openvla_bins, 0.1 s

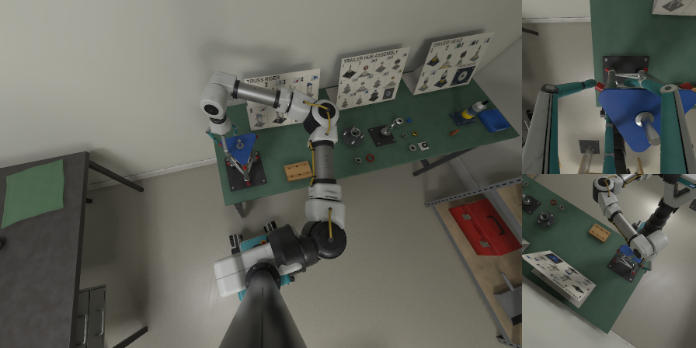R -163 -134 907, -5 34 94, 96 29 -6, 60, tips 0 -35 200, 33 20 198, -31 18 199. Base. Camera 1866, 0 -36 -93

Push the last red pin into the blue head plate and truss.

128 128 128 128 128 128 74 128 128 128 128 128 128 128 128 128 128 128 128
